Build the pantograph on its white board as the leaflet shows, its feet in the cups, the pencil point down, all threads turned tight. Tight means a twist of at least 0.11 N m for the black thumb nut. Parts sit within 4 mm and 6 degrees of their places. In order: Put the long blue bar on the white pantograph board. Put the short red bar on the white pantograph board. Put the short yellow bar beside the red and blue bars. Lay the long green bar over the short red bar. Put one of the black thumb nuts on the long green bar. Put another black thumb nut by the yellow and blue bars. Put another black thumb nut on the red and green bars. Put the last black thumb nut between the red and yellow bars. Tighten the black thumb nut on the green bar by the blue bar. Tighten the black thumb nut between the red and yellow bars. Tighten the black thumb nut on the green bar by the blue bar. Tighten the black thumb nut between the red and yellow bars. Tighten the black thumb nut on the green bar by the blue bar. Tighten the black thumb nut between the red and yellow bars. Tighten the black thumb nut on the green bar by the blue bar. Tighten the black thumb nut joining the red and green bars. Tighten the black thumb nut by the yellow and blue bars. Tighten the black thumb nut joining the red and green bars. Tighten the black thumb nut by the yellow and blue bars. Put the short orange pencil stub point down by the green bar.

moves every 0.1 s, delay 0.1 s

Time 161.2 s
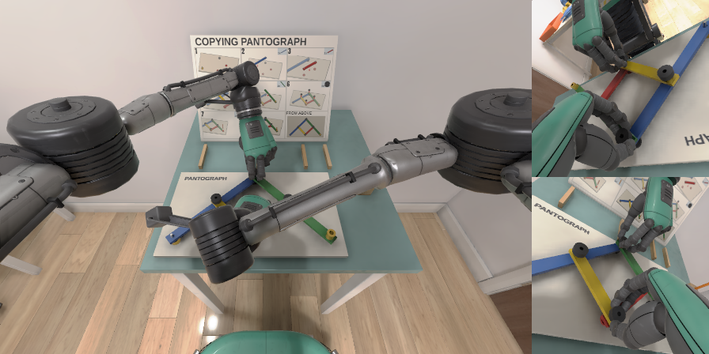C550 R490603300500600500527500596015t512532624i524561625m506564625r490543556l478542551e563540298 L488603344501600500466500594014t521466623i525439625m506437625r490457556l478458551e444542299 E500540

Li498510497
Rt510522492i498491497m500487494
Lm501511496
Rt508517495i498493498m500490496
Rt502506499i499498499m499497499
Rt499500500i500501500m499501500
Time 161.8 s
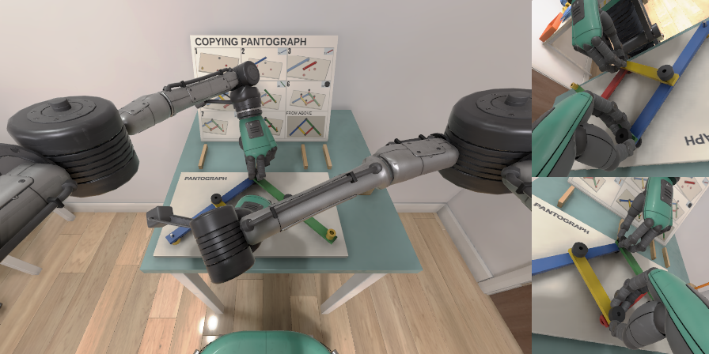C550 R490603300500600500527500596015t513532624i524561625m506563625r490543556l478542551e563540298 L489603344501600500466500594014t521467623i525438625m506437625r490457556l478458551e444542299 E500540

Rt500499500i500502500m500502500
Rt501499499i500503500m500502500 Lt487482493m500510496
R500499500500500500500t501498500i500503500m500502500e499496500
R500498500500498500500t501495500i500505500m500505500r500499501l500499501 Li497509497
Rt502495500i499506500m500503500r500499502l500500503 Lt488482493
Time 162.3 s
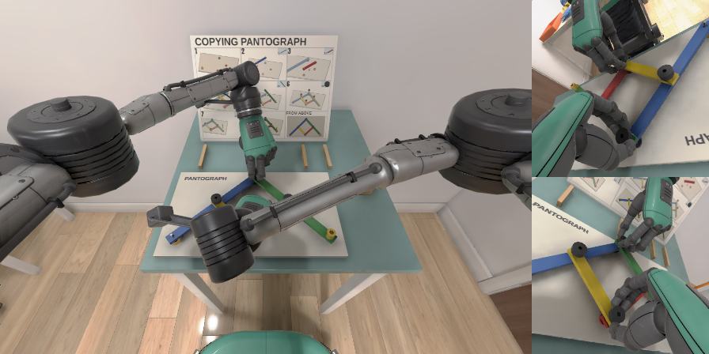C550 R490603300501600500527500596021t512529624i524564625m506566625r490543556l478542551e563540298 L488603344501600500466500594014t520467624i525438625m506437625r490457556l478458551e444542299 E500540

Rt502496500i499504500r500498506l500499504
Rt502499500r500499504 Lt488482493i498510497
R500500500r500499507l501498504
Rr500499505
Rt501500500l501499503
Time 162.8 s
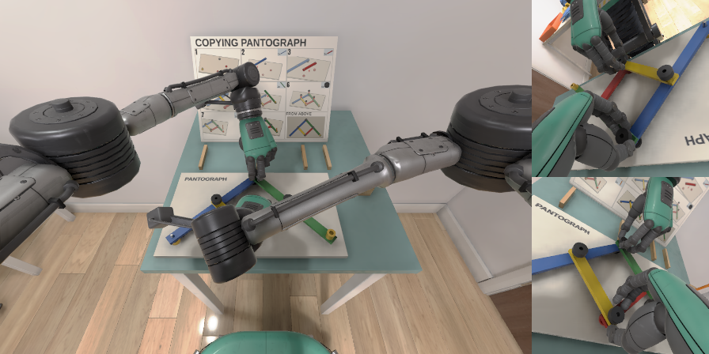C550 R490603301501600500526500597029t514525624i523569625m506569625r490541563l478540557e564539299 L488604344501600500466500594014t520467624i525438625m506437625r490457556l478458551e444542299 E500540

hold
Rr500500501l500500502
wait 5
R500499500500497499500
R500499500499479499500
R500499499499458499500e535480494
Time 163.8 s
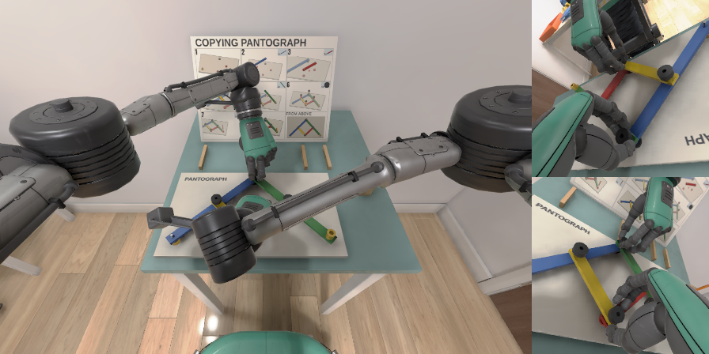C550 R490603301501600500525500597029t515525624i523569625m506569625r490540566l478539560e564539299 L488604344501600500466500594014t520467624i525438625m506437625r490457556l478458551e444542299 E500540

R501500499499446500500
R501499499500447501500e547479485
R501499500500465501500
hold
hold
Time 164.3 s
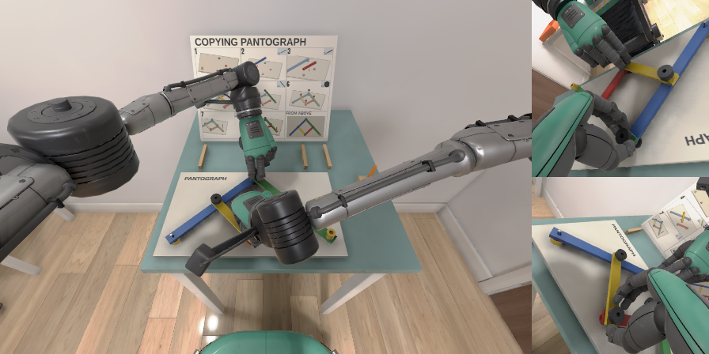C550 R490603300502600500452501588029t515525624i523569625m506569625r490540566l478539560e582529294 L488603344500600500466500594014t520467624i525438625m506437625r490457556l478458551e443542299 E500540

hold
R501501500500500501500t500502500m501497500
R501502501t500504500i500494500m501495500
Ri500491500m500495500
Rt500503500i500495500m500495500
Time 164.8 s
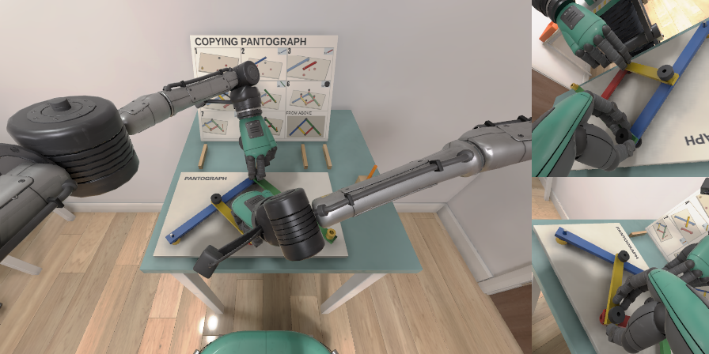C550 R490603300501600500450501587026t515526624i523568625m507566625r490540566l478539560e583530293 L488603344500600500466500594014t520467624i525438625m506437625r490457556l478458551e444542299 E500540

Rt500503500i500497500m500495500
Rt501505499m500497499
Rt502520493i499491497m499491495r500500498l501500498
R501500500500502500500t504534486i498484494m499485492r500500497
R500500500500513500500t504536483i497482493m499482491l501500497
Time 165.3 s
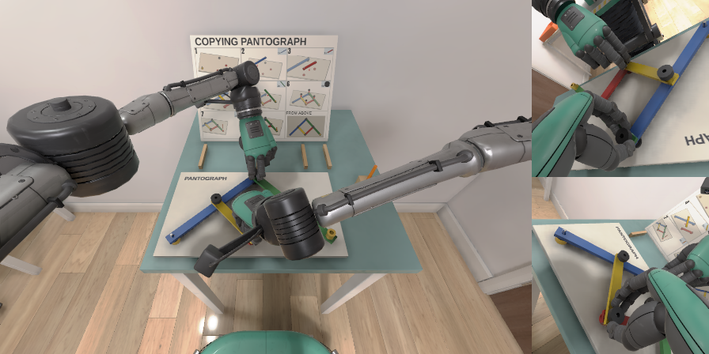C550 R490603300501600500450501587018t515530624i524562625m506563625r490540566l479539559e583530293 L488603344500600500466500594014t520467624i525438625m506437625r490457556l478458551e444542299 E500540

R500501500500526500500t504532486m499483492r500500497l501500497
R500501500500534500500t506534484i496481493m499481491r500500497e469514510
R500501501500535500500i497482493r500500497l500500498
R501500501500535500500t511533485i497484494m499482492r500500497l500500498e468513508
R501501500500533500500t513529488i498488495m498484493l500500498
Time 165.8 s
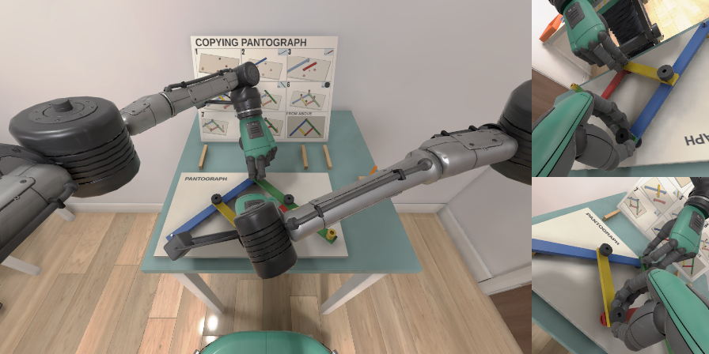C550 R490604301500600500490500599014t508531623i523559624m508562625r490540561l479539555e573535297 L489604344501600500466500594014t520467624i525438625m506437625r490457556l478458551e444542299 E500540

R501500500500522499500t515525490i498491496m498487494r500501497l500501498
R501500500t516522492i498493497m499488495l500501498
Rt517520493i498494498m498489495r500501498
Rt516519494i498495498m498488495r500501498l500501499
Rt508520493i499494498m498487494l500501499
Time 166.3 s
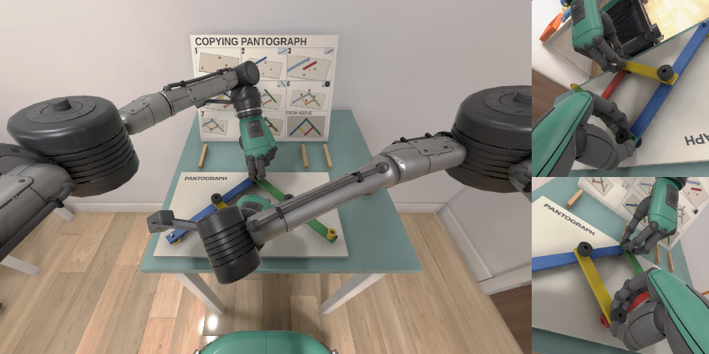C550 R490603300500600500521500598014t514531623i523558624m507563625r490541558l479540552e565539298 L489603344501600500466500594014t520467624i525438625m506437625r490457556l478458551e444542299 E500540

Rt506524491i498491497m499485493r499501499
Rt504519493i499493497m499488495
Rt502507498i499498499m500496498r500500501
Rt500499500i500501500m500501500r501500500
Rt501499500i500502500m500501500
Rt501498500i500502500m500502500
R502499500499499500500t501498500i500502500m500502500
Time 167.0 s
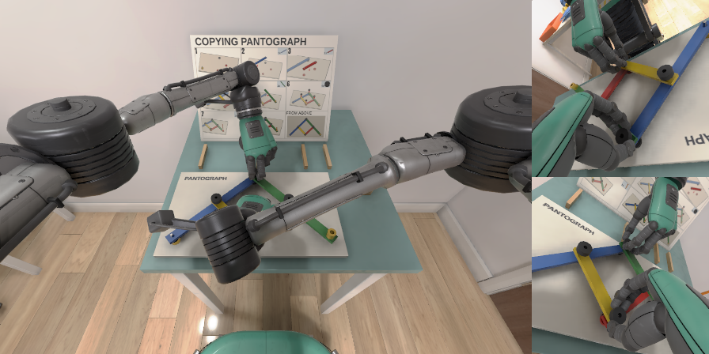C550 R490603300501600500521500598019t516529624i524561624m507565625r491542556l478541551e565539298 L488603344500600500466500594014t520467624i525438625m506437625r490457556l478458551e444542299 E500540

R502498500499498500500t500496500i500506500m500505500r500499502l500499501
R501498500t499496500i500508500m500503500r500498503l501498503
Rt499497501i499508501r499499506l500498505
Rt499498501i500504501
Ri500501501r499500503
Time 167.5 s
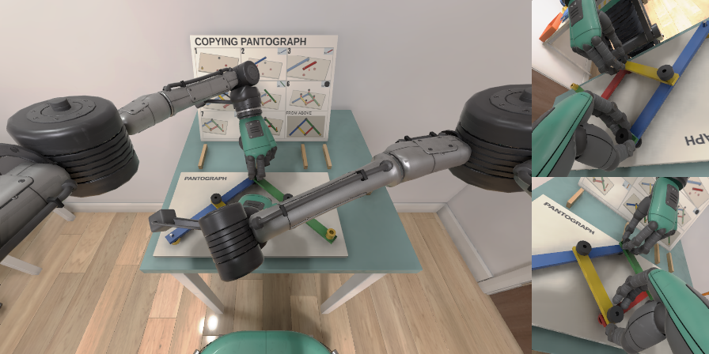C550 R490603300501600499519501598029t516525624i524570625m507569625r490540561l479539555e566539298 L488603344500600500466500594014t520467624i525438625m506437625r490457556l478458551e444542299 E500540

Rt499498500i500501500m500502500r500500502l501500502 Lt494488496i498507498m500507497
Rr500500502l501500502 Lt497496499i499502499m500503499
Rr500500502 Lt500501500i500499500m500499500
Rr500500502l500500502 Lt499502500i500499500m500498500
Rr500500502 Lt498502500i500498500m500497500
L500499500t498502500i500498500m500497500
R500498500 L500496500t497506500i500493500m501494500r500501501l500501501
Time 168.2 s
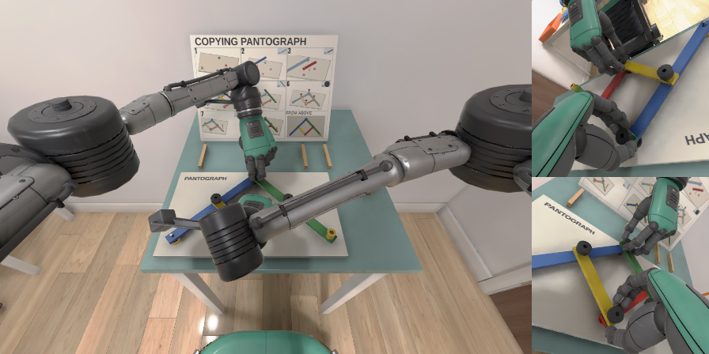C550 R490603300501600499519501598033t515523624i523571625m507571625r490540566l479539559e566539298 L489603344501600500466500594019t521470624i525436626m506435625r490457556l478458551e444542299 E500540

R500491500 L500488500t496508500i499491499m501493500r500501502
R500483500500498500500 L499481499500498500500t496506500i499494499m501495500r500502506l501502505
R502481502500486500500e517483497 L496481496500485500500i499498500m500498500r500501504l501501503
R505484505500472500500e533479492 L492485492500471500500t498501500r500501507l501501506
R507491507500461500500e547480486 L488491488500459500500
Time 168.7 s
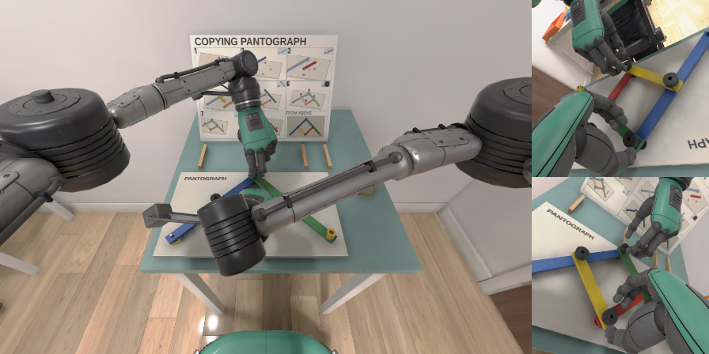C550 R490598301501600499512501599033t515523624i523571625m507571625r490540566l478539559e568535298 L488598344500600500460500592034t517477624i524428625m507428625r490459560l478460555e439540299 E500540

R508497507500456500500e552485481 L487497486500454499500r500501504l500501504
R509499508500453500500e551489476 L487500486500451499500r500500502l500500502e431499475
R509500508500453501500e546491475 L487500487500451499500e438496470
R509500508500453501500e536489476 L488499487500452499500e446492468
R509500508499454501500e524487482 L488500486500453499500e455491468
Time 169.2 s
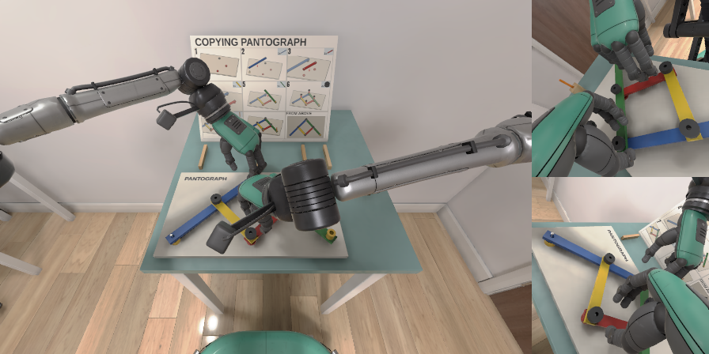C550 R495596305502600499435502576033t515523624i523571625m507571625r490540566l478539559e595527286 L481596337499600501404499529034t516477624i524428625m506428625r490460566l478461559e400538286 E500540

R507499508500458501500e513483488 L489500488500457499500e463488471
R507500508500463501500e506487494 L489501489500461499500
R507500508500465501500 L490500490500463500500
R506499508500464500500e502517501 L491499490500463500500
R506500507500462500500e498532504 L491501489499462499500e486501483
